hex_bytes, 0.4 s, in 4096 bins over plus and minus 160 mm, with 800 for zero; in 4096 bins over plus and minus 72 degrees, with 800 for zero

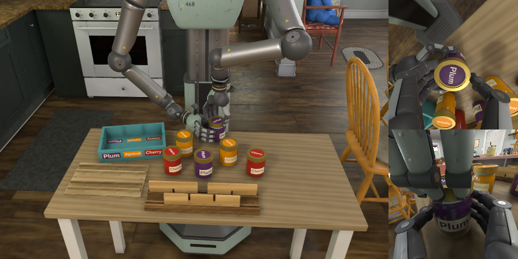R 83 860 1291, 80 8 -59, -59 0 -81, 63, tips 0 -43 145, 23 37 147, 0 38 147, -23 39 147. L 86 801 1292, -3 100 3, 66 4 -75, 64, tips 0 39 145, 23 -35 146, 0 -42 147, -23 -36 147. Base. Camera 1703, -1 55 84, 100 2 0

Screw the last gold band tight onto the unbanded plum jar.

8008008008008008009DD8008008008008008008008008008008008007FF7FD80780081BA8A9C7800800800800800800800800800800800800800800800
